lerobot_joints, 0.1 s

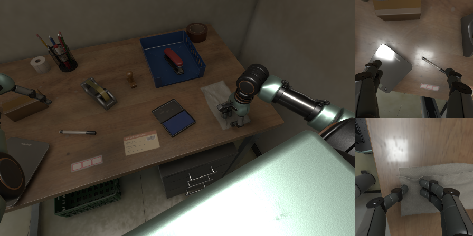R joints -15 56 117 51 -87 30, 374 -410 20, 8 -1 -100, 99 -13 8, 23, tips 0 -20 145, 12 19 147, -12 20 147. L joints 56 0 58 0 -114 90, 656 237 160, 0 0 -100, 0 -100 0, 126, tips 0 75 145, 12 -74 147, -12 -74 147. Torso joints 779. Camera 116 -34 647, 48 -26 -84, -47 -88 0
{"right_j1.pos": -15.1, "right_j2.pos": 56.2, "right_j3.pos": 117.3, "right_j4.pos": 50.8, "right_j5.pos": -87.0, "right_j6.pos": 29.9, "right_grip.pos": 18, "right_thumb_x.pos": 0.0, "right_thumb_y.pos": -20.4, "right_thumb_z.pos": 145.5, "right_index_x.pos": 11.5, "right_index_y.pos": 19.1, "right_index_z.pos": 146.5, "right_middle_x.pos": -11.5, "right_middle_y.pos": 19.6, "right_middle_z.pos": 146.7, "left_j1.pos": 56.3, "left_j2.pos": 0.0, "left_j3.pos": 57.7, "left_j4.pos": -0.1, "left_j5.pos": -114.0, "left_j6.pos": 90.0, "left_grip.pos": 100, "left_thumb_x.pos": 0.0, "left_thumb_y.pos": 75.2, "left_thumb_z.pos": 145.4, "left_index_x.pos": 11.5, "left_index_y.pos": -74.1, "left_index_z.pos": 146.5, "left_middle_x.pos": -11.5, "left_middle_y.pos": -74.1, "left_middle_z.pos": 146.5, "t1.pos": 778.7}

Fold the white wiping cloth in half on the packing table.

{"right_j1.pos": -14.0, "right_j2.pos": 53.9, "right_j3.pos": 117.5, "right_j4.pos": 49.2, "right_j5.pos": -88.9, "right_j6.pos": 29.4, "right_grip.pos": 17, "right_thumb_x.pos": 0.0, "right_thumb_y.pos": -19.4, "right_thumb_z.pos": 145.5, "right_index_x.pos": 11.5, "right_index_y.pos": 19.3, "right_index_z.pos": 146.5, "right_middle_x.pos": -11.5, "right_middle_y.pos": 20.1, "right_middle_z.pos": 146.3, "left_j1.pos": 56.3, "left_j2.pos": 0.0, "left_j3.pos": 57.6, "left_j4.pos": -0.1, "left_j5.pos": -114.0, "left_j6.pos": 90.0, "left_grip.pos": 100, "left_thumb_x.pos": 0.0, "left_thumb_y.pos": 75.2, "left_thumb_z.pos": 145.4, "left_index_x.pos": 11.5, "left_index_y.pos": -74.1, "left_index_z.pos": 146.5, "left_middle_x.pos": -11.5, "left_middle_y.pos": -74.1, "left_middle_z.pos": 146.5, "t1.pos": 778.6}
